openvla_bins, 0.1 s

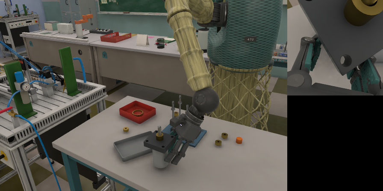R 94 208 863, -49 83 28, -20 -41 89, 53. Base. Camera 607, -5 -90 -43

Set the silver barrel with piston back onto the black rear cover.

129 113 124 128 128 128 94 128 128 128
